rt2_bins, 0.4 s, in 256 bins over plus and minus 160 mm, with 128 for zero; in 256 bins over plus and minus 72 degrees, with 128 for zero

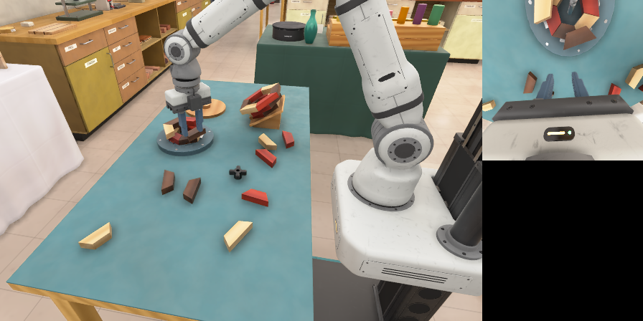R 586 -36 105, 0 0 -100, -68 -73 0, 36. Base. Camera 313 629 513, 16 -79 -59, -98 -19 0

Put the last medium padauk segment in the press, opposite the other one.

0 65 169 118 128 127 149 149 128 128 128
